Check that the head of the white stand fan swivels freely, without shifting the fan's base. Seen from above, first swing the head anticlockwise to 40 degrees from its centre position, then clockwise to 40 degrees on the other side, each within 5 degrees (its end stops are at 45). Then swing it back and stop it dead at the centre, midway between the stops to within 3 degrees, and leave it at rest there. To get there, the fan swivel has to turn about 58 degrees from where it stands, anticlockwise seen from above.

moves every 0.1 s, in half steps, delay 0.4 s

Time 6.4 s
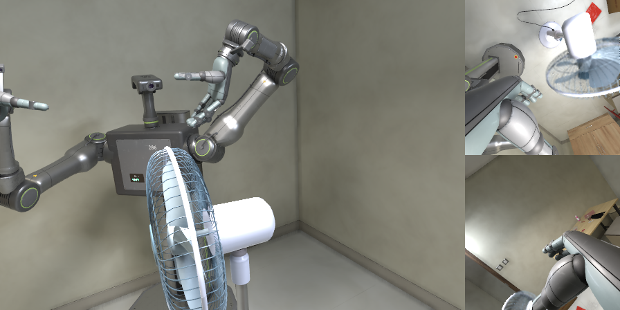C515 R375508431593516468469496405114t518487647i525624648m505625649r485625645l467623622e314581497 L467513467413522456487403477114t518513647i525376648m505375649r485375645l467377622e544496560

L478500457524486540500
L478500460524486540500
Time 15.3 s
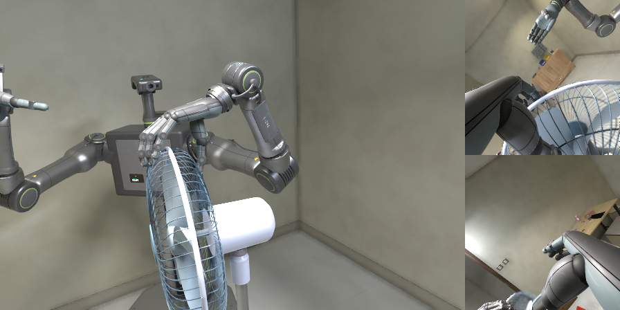C515 R375508431593516468469496405114t518487647i525624648m505625649r485625645l467623622e313581497 L465542417475592471592532524094t518500648i525395649m505382649r485397645l467397630e527569476

Lt500492501i500506500
Lt500491501i500506500
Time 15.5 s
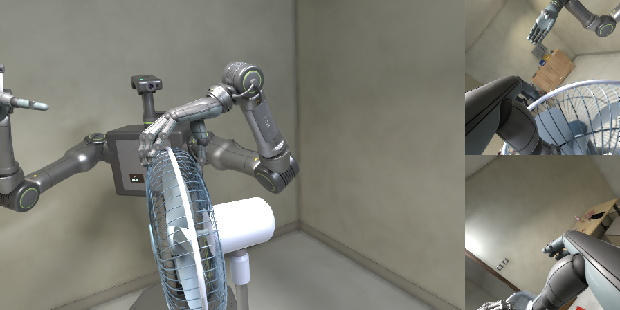C515 R375508431593516468469496405114t518487647i525624648m505625649r485625645l467623622e313581497 L465542417475592471592532524092t518498648i525394649m505383649r485394645l467392629e527569476

Lt500489501i500507500
L499498502500498500500
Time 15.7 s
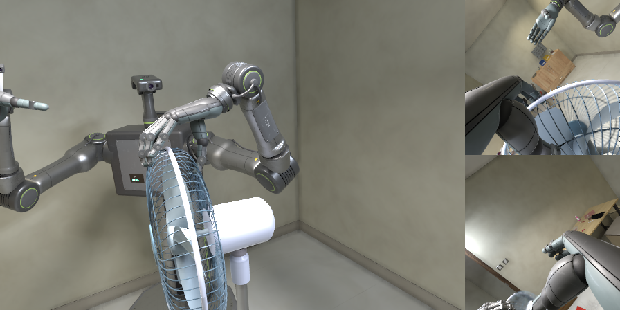C515 R375508431593516468469496405114t518487647i525624648m505625649r485625645l467623622e313581497 L465542417475592471592532524091t518498648i525395649m505383649r485394645l467392629e527569476

L500498497500494500500t500489500i500507500m500505500r500501500l500501500
L500498490500488500500
L503498480500478500500
L505498471500470500500t501488500i499508500
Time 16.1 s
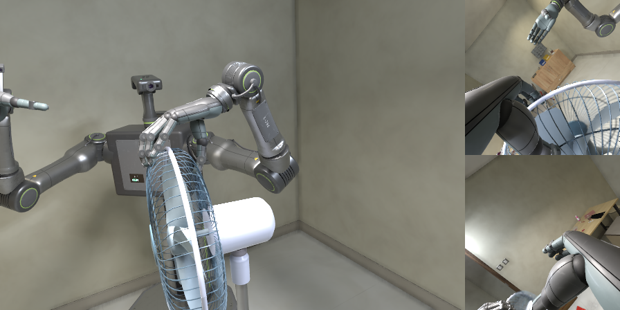C515 R375508431593516468469496405114t518487647i525624648m505625649r485625645l467623622e313581497 L465542417475592471592532524090t518497648i525395649m505384649r485396645l467393630e527569476

L510498465499462502500
L513498462499458502500
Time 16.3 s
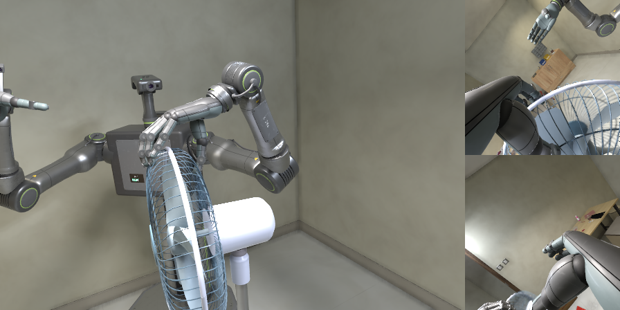C515 R375508431593516468469496405114t518487647i525624648m505625649r485625645l467623622e313581497 L465542417476592471591532525090t518497648i525396649m505384649r485396645l467394630e527569476

L516498461499456502500
L520498462500454500500
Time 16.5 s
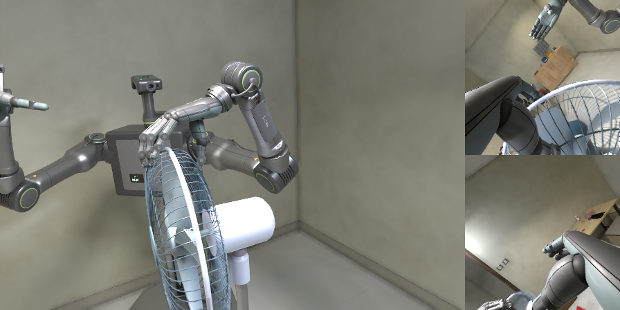C515 R375508431593516468469496405114t518487647i525624648m505625649r485625645l467623622e313581497 L465542415477592470590532529090t518497648i525396649m505384649r485396645l467394630e527569475

L521498463498454499500
L526496464498454499500
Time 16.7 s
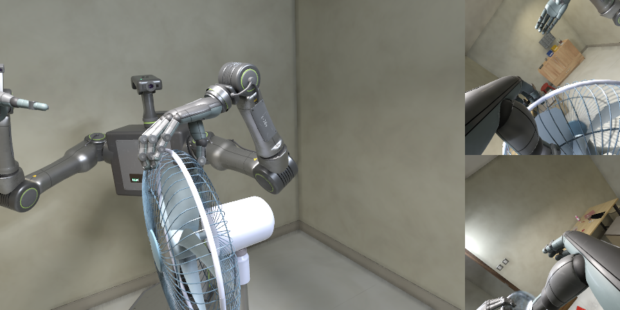C515 R375508431593516468469496405114t518487647i525624648m505625649r485625645l467623622e314581497 L466542412480593468587532538089t518497648i525396649m505384649r485396645l467394630e526569475

L527496466498456499500
L529498470498456499500
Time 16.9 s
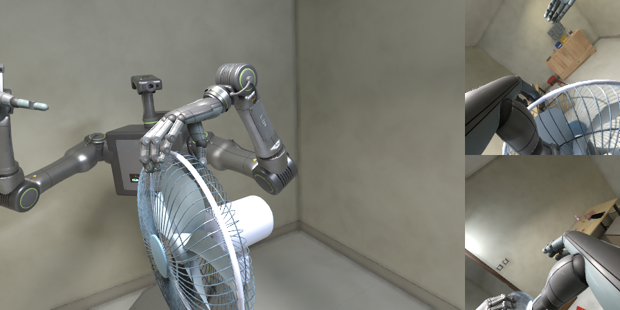C515 R375508431593516468469496405114t518487647i525624648m505625649r485625645l467623622e314581497 L468542408484592465581532549089t518497648i525395649m505384649r485396645l467394630e525569475

L531498471498456499500
L534498473498454499500
